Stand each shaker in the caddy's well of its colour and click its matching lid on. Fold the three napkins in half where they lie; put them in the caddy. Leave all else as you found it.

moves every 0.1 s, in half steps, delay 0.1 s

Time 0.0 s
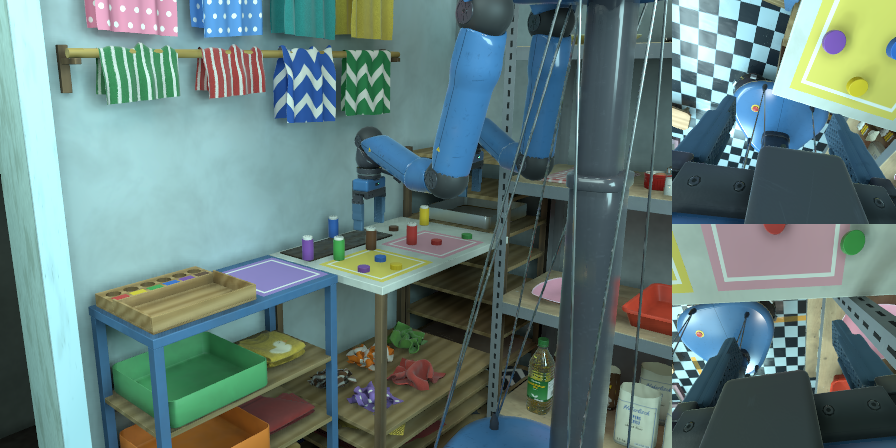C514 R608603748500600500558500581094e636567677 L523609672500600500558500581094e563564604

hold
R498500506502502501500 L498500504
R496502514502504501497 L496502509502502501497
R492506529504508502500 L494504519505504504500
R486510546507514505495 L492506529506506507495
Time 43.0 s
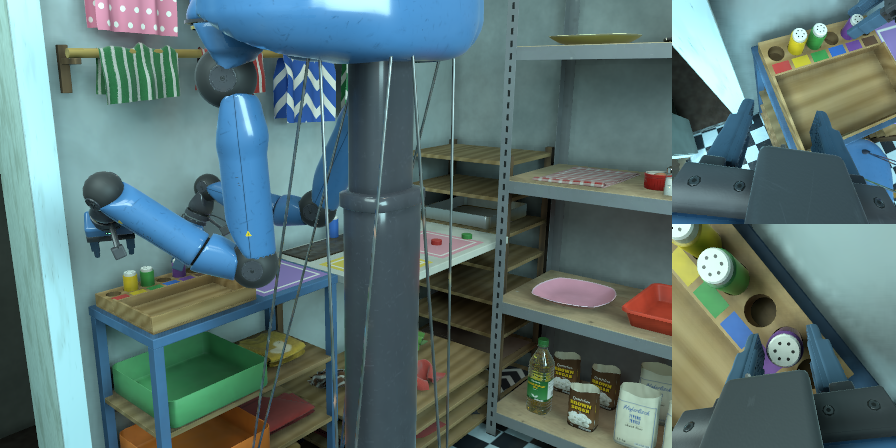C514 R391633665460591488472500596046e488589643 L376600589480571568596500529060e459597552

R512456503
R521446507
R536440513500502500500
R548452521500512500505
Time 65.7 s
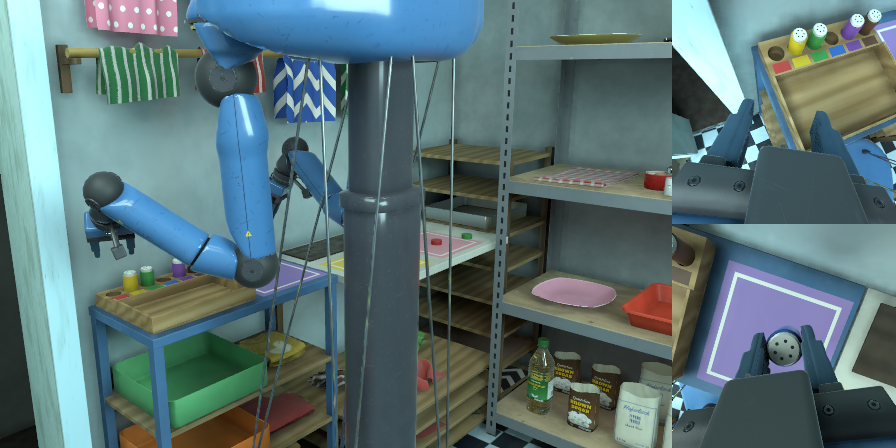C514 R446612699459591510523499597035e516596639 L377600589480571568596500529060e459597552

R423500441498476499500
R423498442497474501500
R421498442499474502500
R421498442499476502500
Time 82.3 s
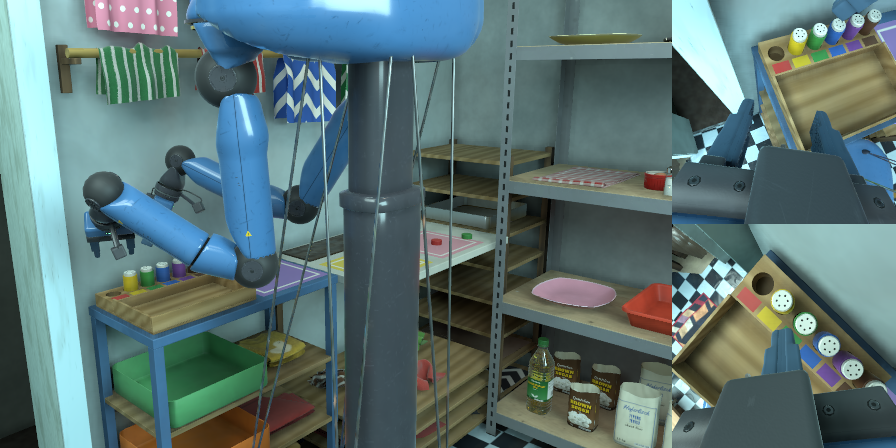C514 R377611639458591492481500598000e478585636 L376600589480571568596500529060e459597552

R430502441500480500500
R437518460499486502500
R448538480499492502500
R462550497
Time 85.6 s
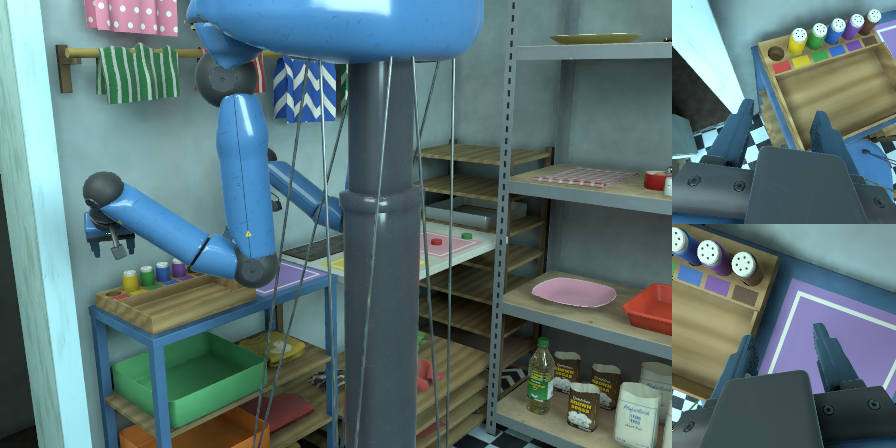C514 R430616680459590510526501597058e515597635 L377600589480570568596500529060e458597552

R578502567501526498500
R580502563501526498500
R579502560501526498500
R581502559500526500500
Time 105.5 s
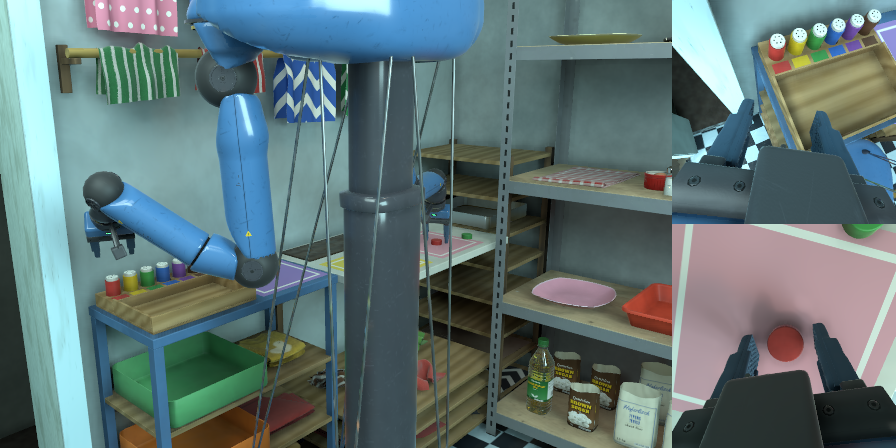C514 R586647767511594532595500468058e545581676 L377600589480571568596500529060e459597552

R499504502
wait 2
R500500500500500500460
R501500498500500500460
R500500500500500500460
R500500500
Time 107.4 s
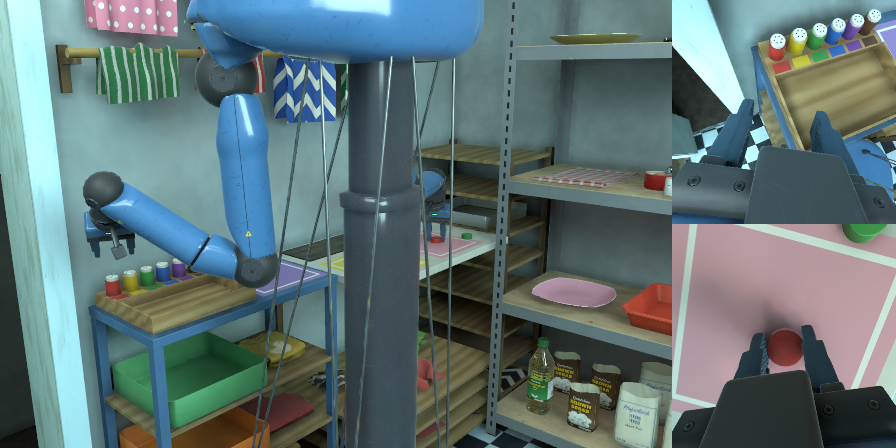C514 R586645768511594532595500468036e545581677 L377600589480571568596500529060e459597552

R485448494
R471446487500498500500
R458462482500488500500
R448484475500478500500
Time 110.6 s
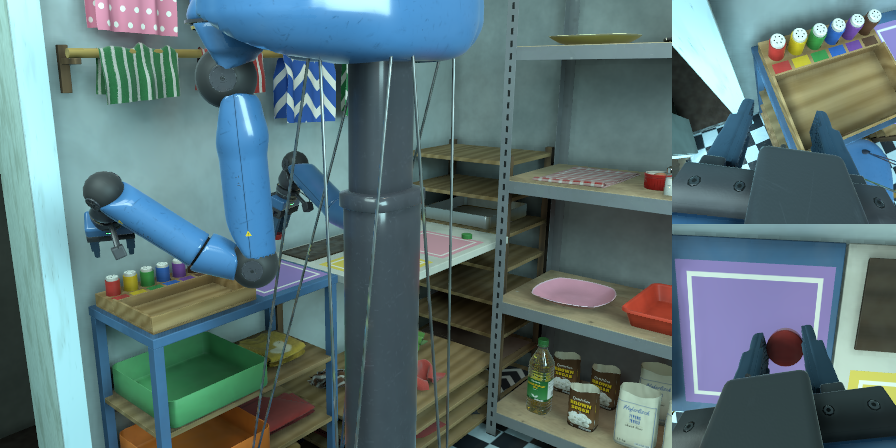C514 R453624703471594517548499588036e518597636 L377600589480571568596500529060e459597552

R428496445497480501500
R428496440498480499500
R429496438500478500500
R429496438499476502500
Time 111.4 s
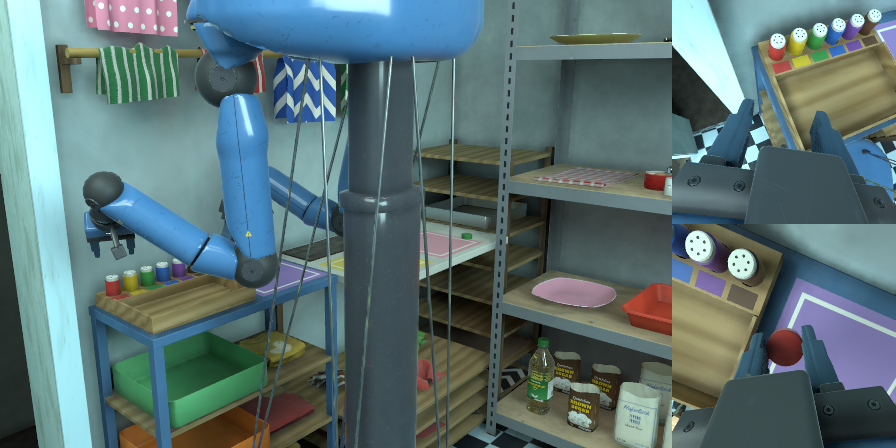C514 R421623676466594506516500599036e508596638 L377600589480571568596500529060e459597552

R430498439500478500500
R430496439497478501500
R433496438497478501500
R433496438500478500500
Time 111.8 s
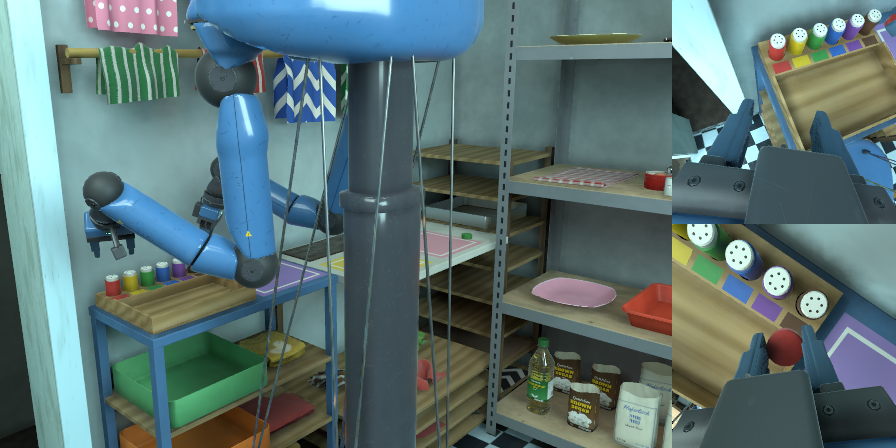C514 R405622663466594500499500600036e498593639 L376600589480571568596500529060e459597552

R430496439500478500500
R430496439499476502500
R433496438499478502500
R433496438500478500500
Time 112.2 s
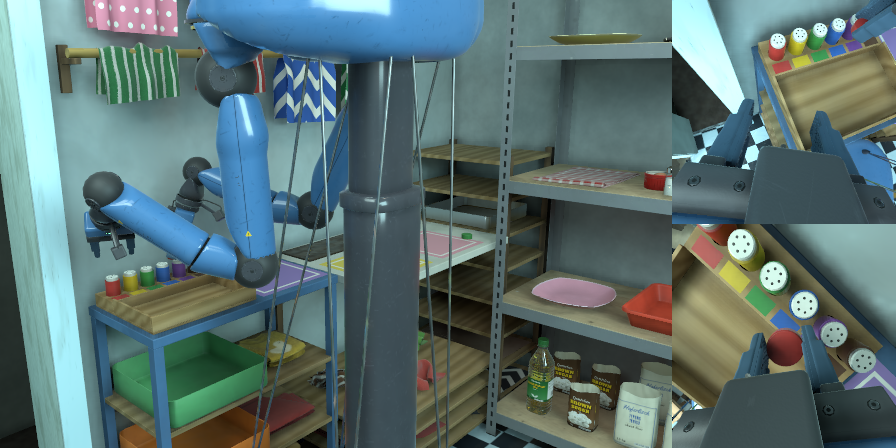C514 R390622649467594494482500598036e487589638 L376600589480571568596500529060e459597552

R432496440500478500500
R434496441499478502500
R434496441499478502500
R435498443500480500500
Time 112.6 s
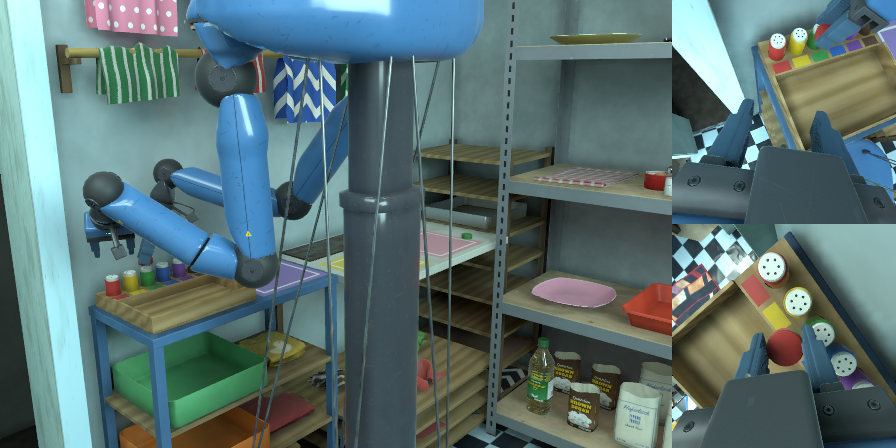C514 R375621635468594488465500594036e473582635 L376600589480571568596500529060e459597552

R442502457500484500500
R450506474499488502500
R457512494
R464516508
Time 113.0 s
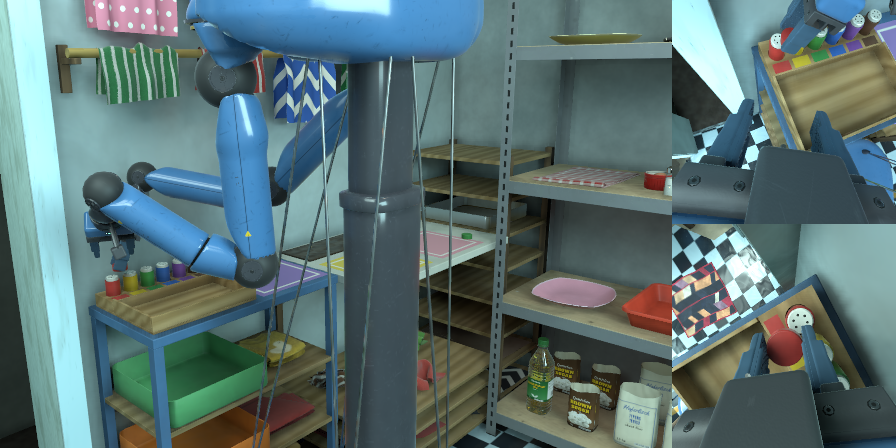C514 R362622627470594485455500589036e461573633 L376600589480571568596500529060e459597552

R475514513
R485508509
R494504504
hold
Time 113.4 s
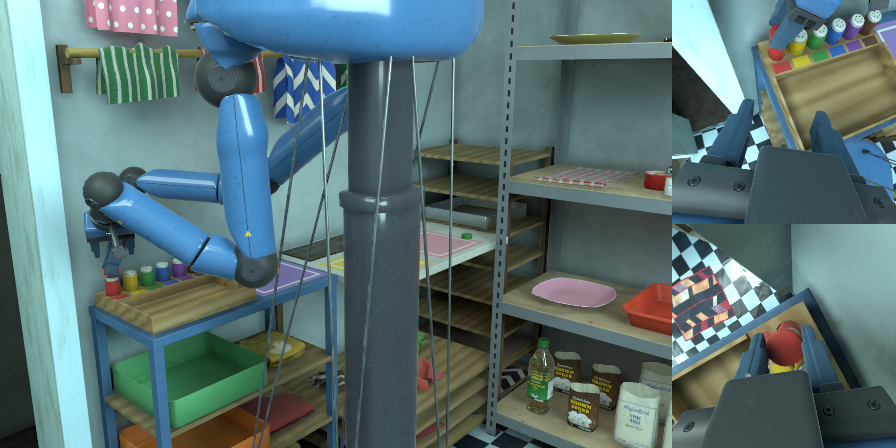C514 R357625629469594484455500589036e455567633 L376600589480571568596500529060e459597552

hold
R501500503
R499502502
R498504504
R498506504
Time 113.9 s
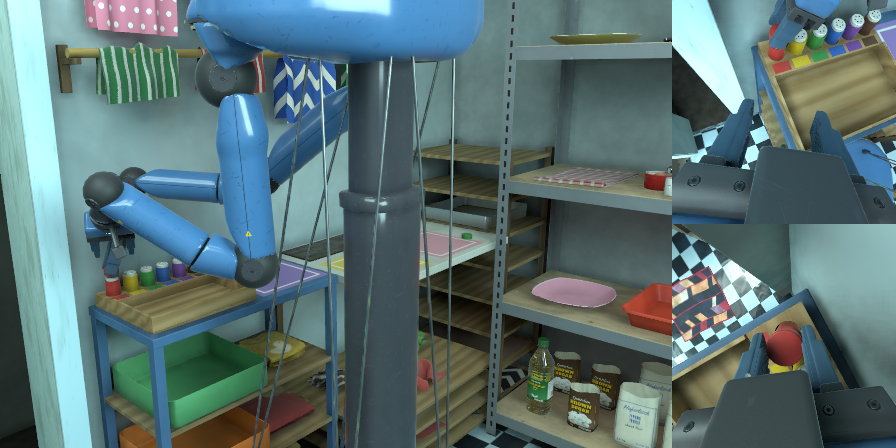C514 R357625629469594485455500589036e455567634 L377600589480571568596500529060e459597552

R501508503
R500508500
R500510500
R501508498
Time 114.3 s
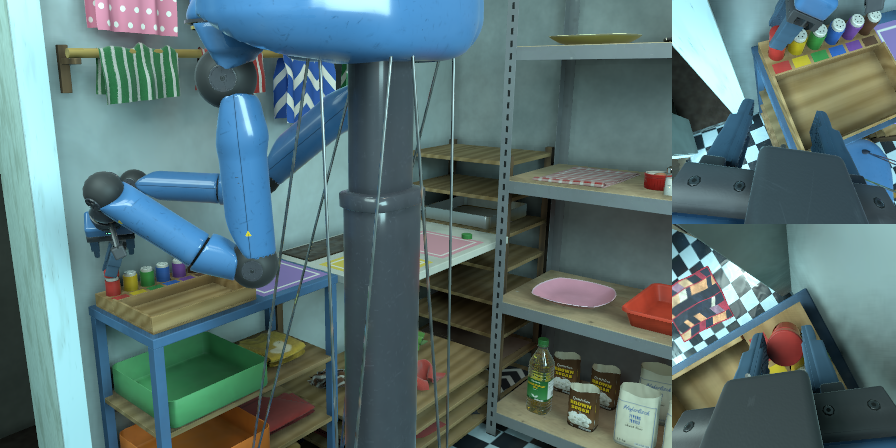C514 R357627629469594485455500589036e455566634 L376600589480571568596500529060e458597552

R503508499
R502512501
R500510500
R500510500
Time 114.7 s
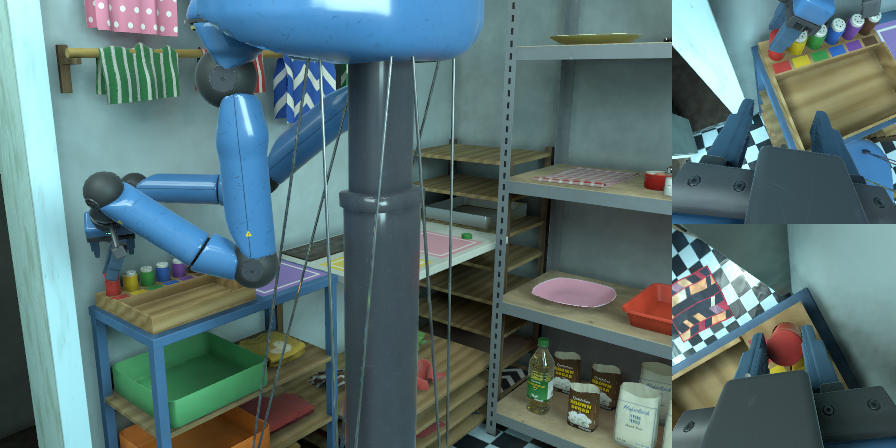C514 R357629629469594485455500589036e455566634 L377600589480571568596500529060e459597552

R500512500
R502514501
hold
hold
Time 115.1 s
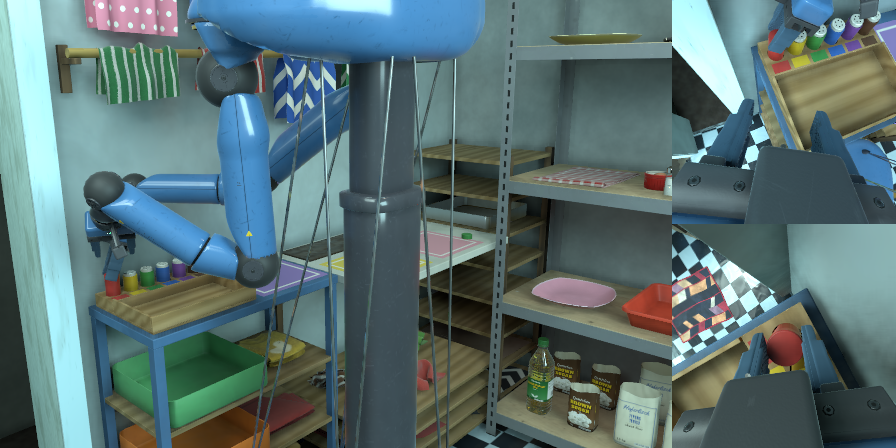C514 R357629629469594484455500589036e454566634 L377600589480570568596500529060e459597552

hold
R500510500
R500508500
R502504501
R502500501
R500496500
R500492500
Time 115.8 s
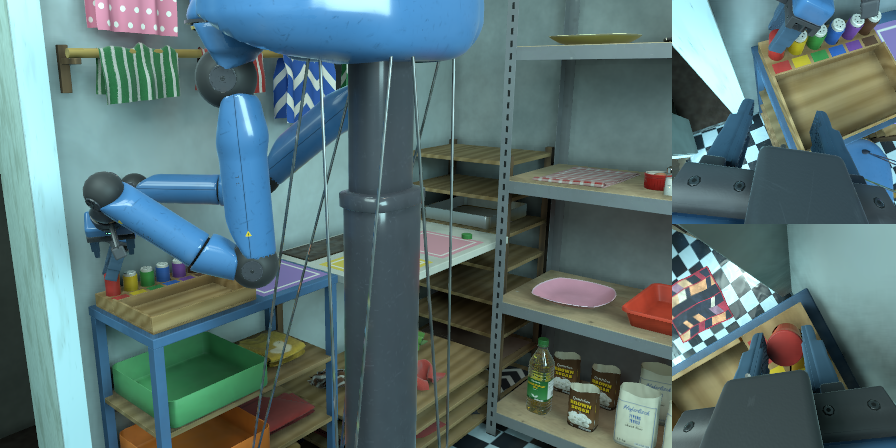C514 R357629629469594485455500589036e455566634 L376600589480571568596500529060e458597552

R500490500
R500492500
hold
hold
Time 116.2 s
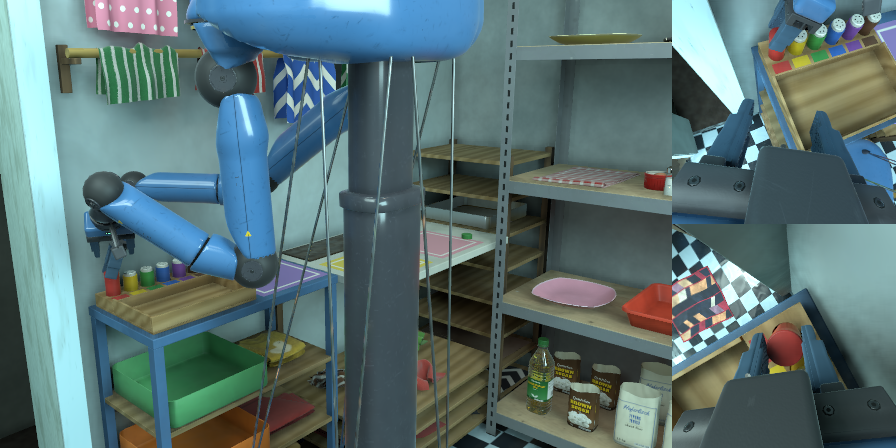C514 R357628629469594485455500589036e455566634 L376600589480571568596500529060e458597552

hold
R502500501
R502502501
R500504500
R500506500
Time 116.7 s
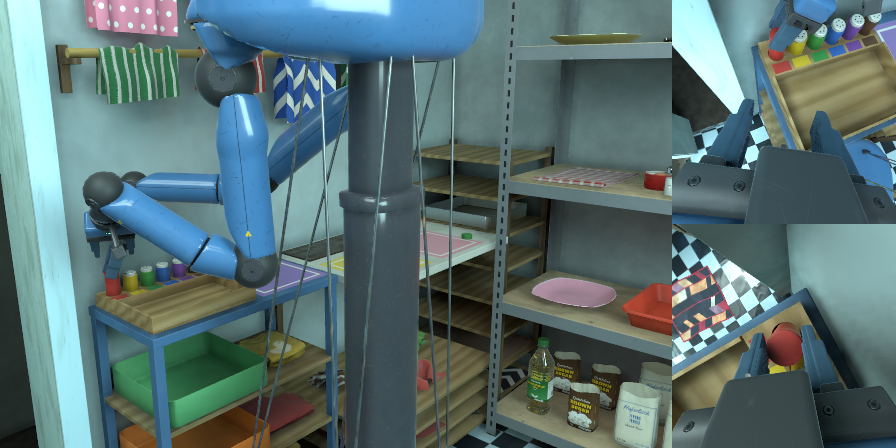C514 R357628630469594485455500589036e455566634 L376600589480571568596500529060e458597552

R501504498
R501502498500500500515
R500502500500500500512
hold
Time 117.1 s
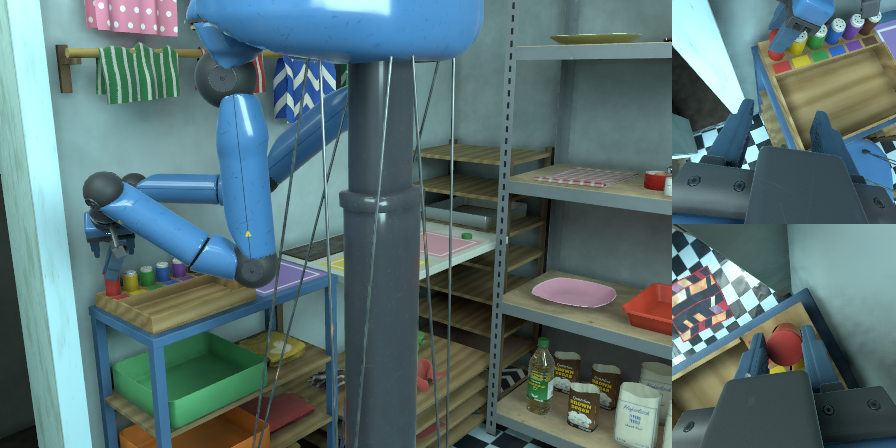C514 R357629629469594485455500589036e455566634 L376600589480571568596500529060e458597552

hold
hold
hold
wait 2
R500494500 L500496500
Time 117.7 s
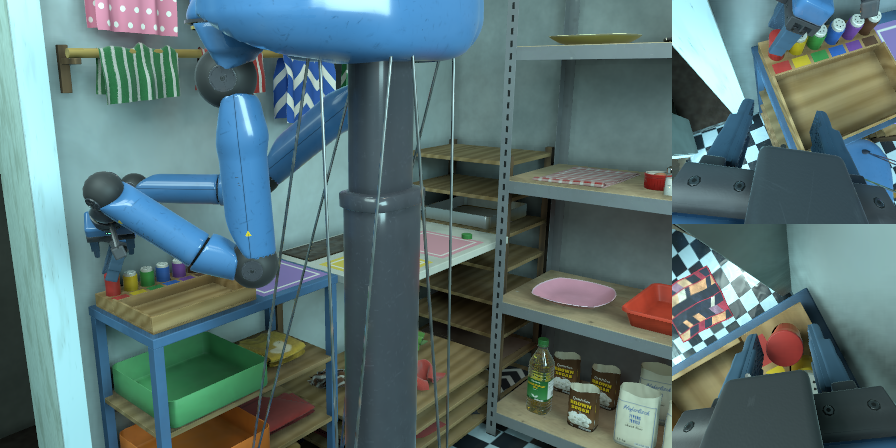C514 R357629629469594485455500589048e454566634 L376600589480571568596500529060e459597552

R500480500e500482500 L500482500e500482500
R500466500e500464500 L500464500e500464500
R500456500e500456500 L502456501e500456500
R503456499e500460500 L503456499e498460499
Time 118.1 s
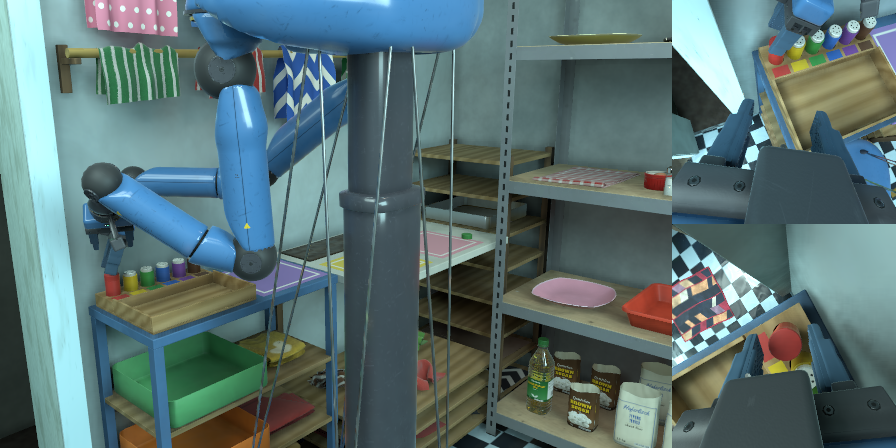C514 R357624629469594485455500589048e454562634 L376594589480571568596500529060e458593552

R503460499e500460500 L501460498e500460500
R500474500e500466500 L500474500e502468501
hold
hold
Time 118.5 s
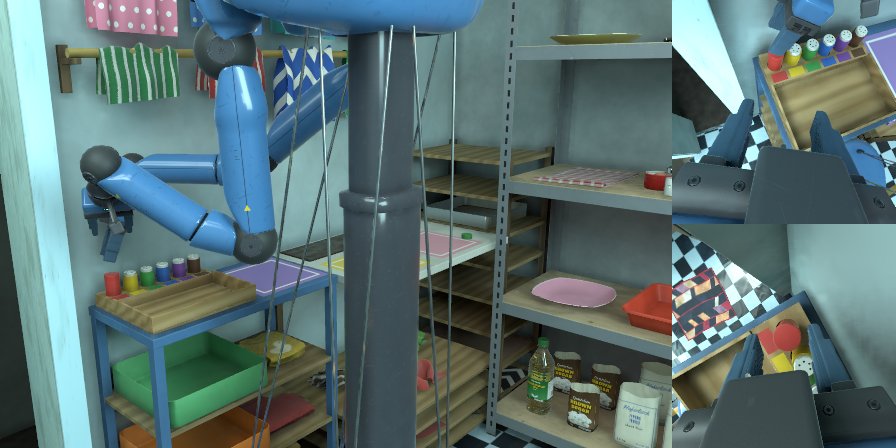C514 R357617629469594485455500589048e454554634 L377587589480571568596500529060e458584552

hold
hold
hold
R509500500500500500510
R522502501
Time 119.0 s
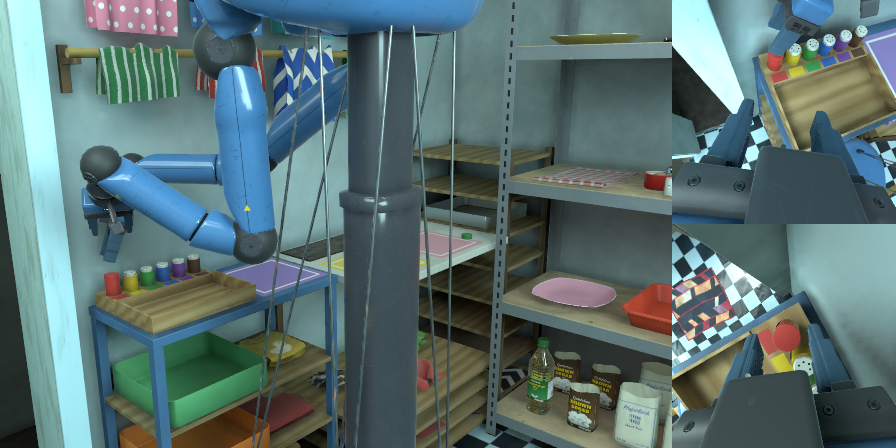C514 R357617629469594485455500589048e454553634 L377587589480571568596499529060e459584552

R537504501
R554504502
R574506506
R587508511
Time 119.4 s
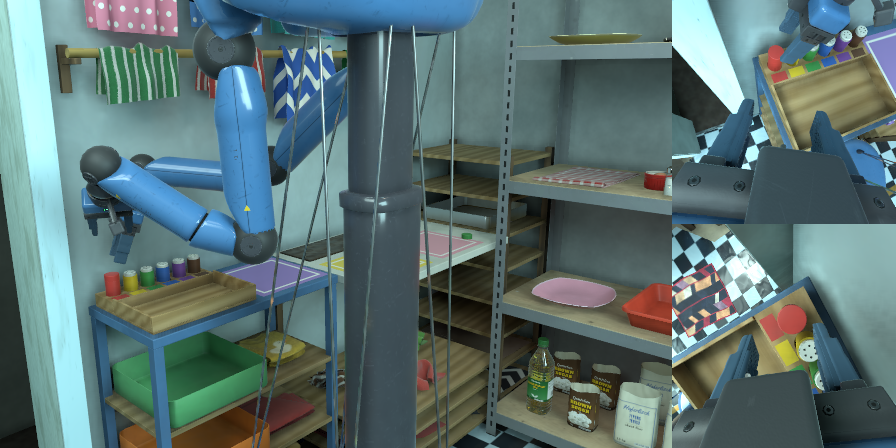C514 R365617630469594485455500589058e463562634 L377588589480571568596499529060e459584552

R589508521
R589508532
R584508543
R581506550
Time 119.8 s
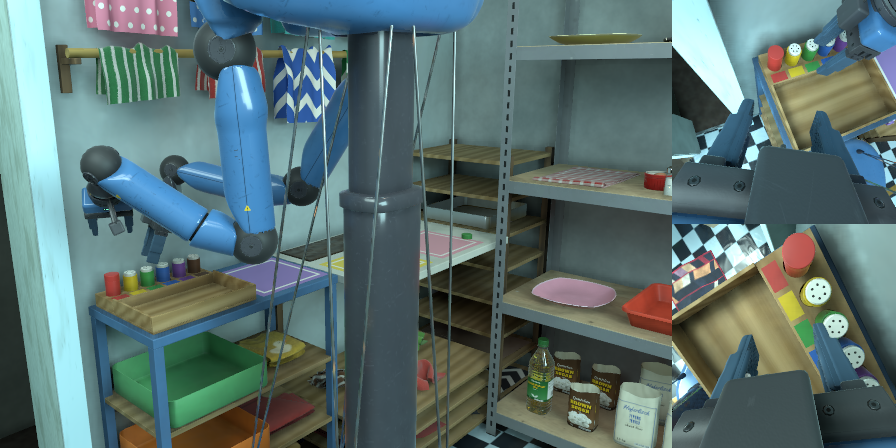C514 R384619634469594485455500589058e481575635 L377587589480570568596500529060e459584552

R576506555
R574506560501502498500
R574504560
R572504560
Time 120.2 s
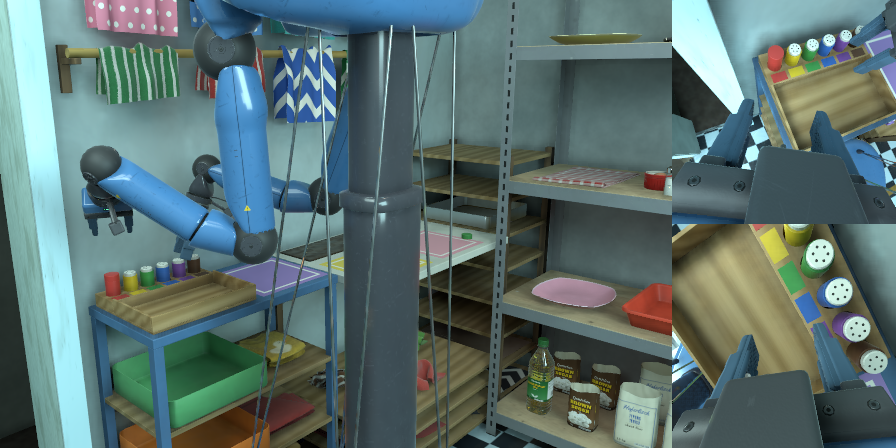C514 R402620647469594485456500590058e496580637 L377587589480570568596499529060e459584552

R572506560500500500500
R572506560
R574504560
R575504563501502498500
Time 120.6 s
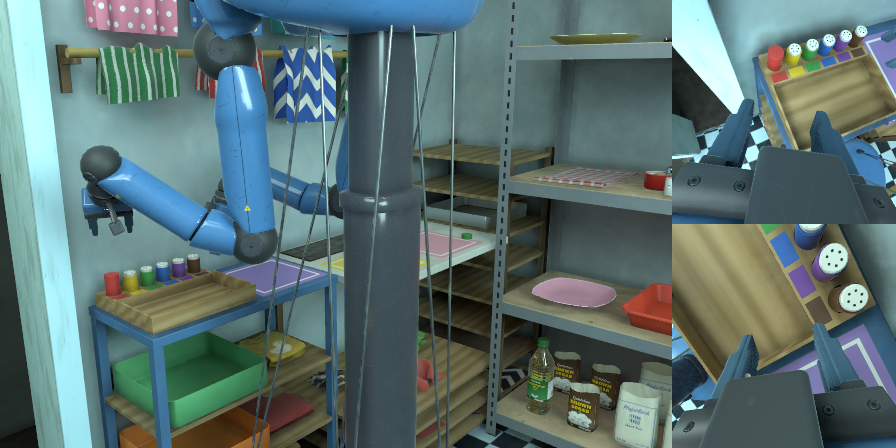C514 R418621660469594485456500590058e508583637 L377587589480570568596500529060e459584552

R576506561
R574504560
R572504560
R573506558500502500500
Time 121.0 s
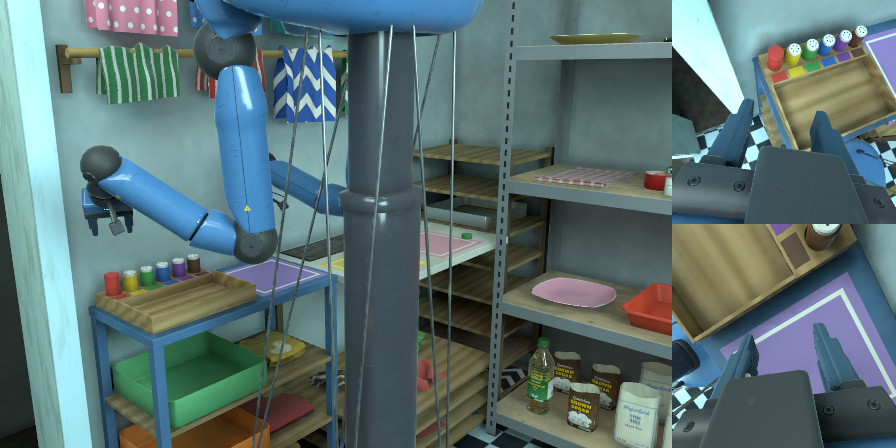C514 R435622674469594485457500590058e516584636 L377587589480570568596500529060e459584552

R575508554
R578506551
R584508543
R587510536
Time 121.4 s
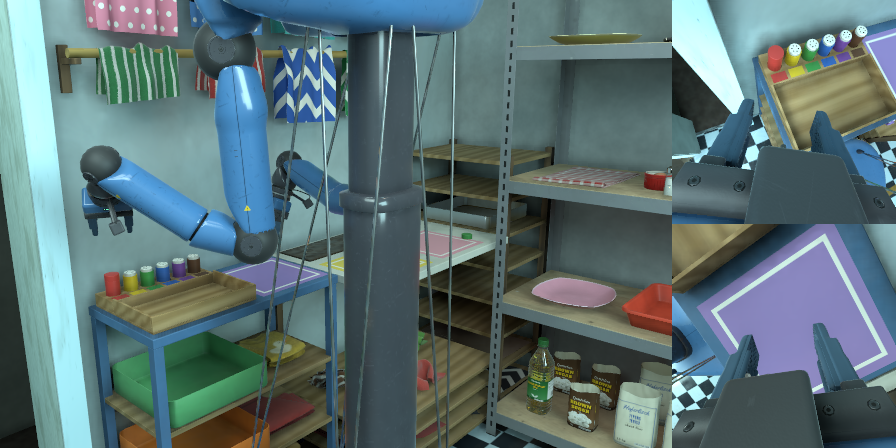C514 R452623686468594485458500591058e520585634 L377587589480570568596500529060e459584552

R588512529
R590514524
R591514517
R593516512
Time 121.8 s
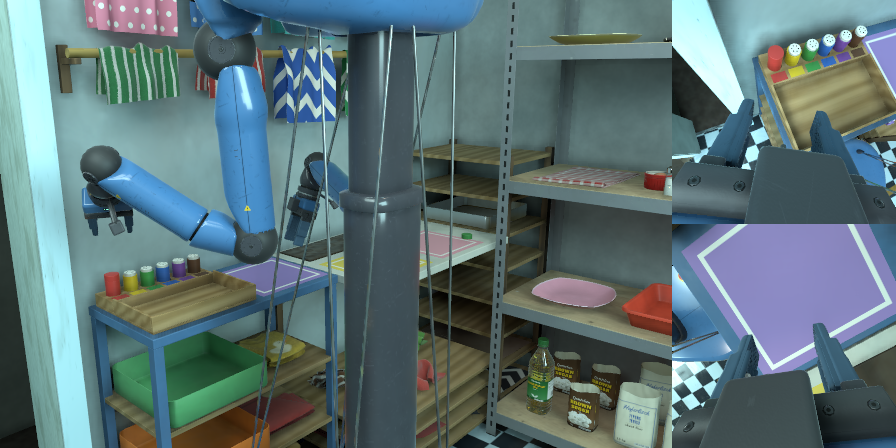C514 R471626693468594485458500591058e523585630 L377587589480570568596500529060e459584552

R594516510
R594516510
R591516511
R594516510
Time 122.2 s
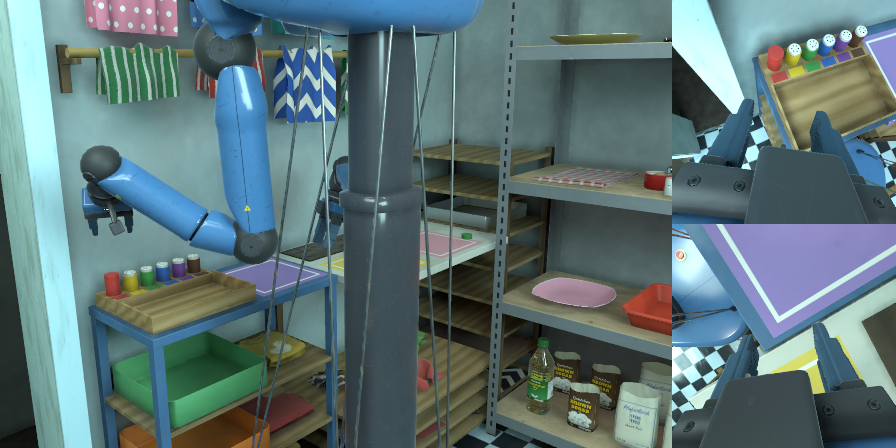C514 R492629695468594485458500591058e524585625 L377587589480570568596500529060e459584552

R596516511
R593516512
R579514508
R560510507
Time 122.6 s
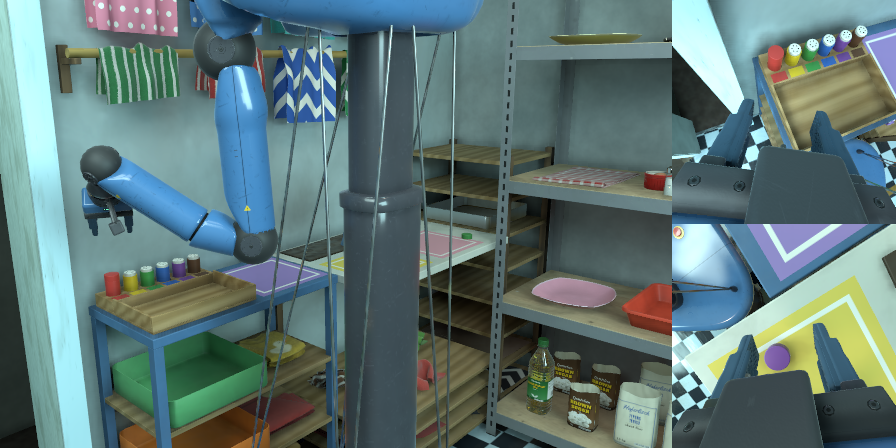C514 R513633697468594485458500591058e523585627 L377587589480570568596500529060e459584552

R539508506
R522504505
R512502503
hold
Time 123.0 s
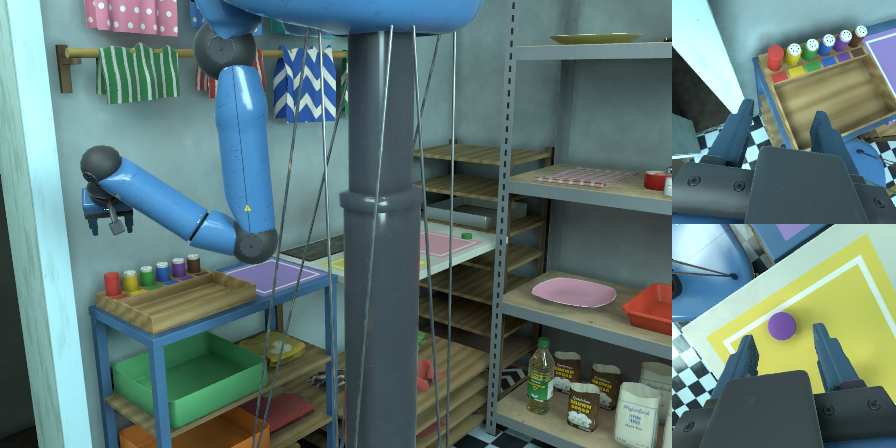C514 R522634698468594485458500591058e523585629 L377587589480571568596500529060e459584552

hold
hold
R500502500
R498506499
R495512496
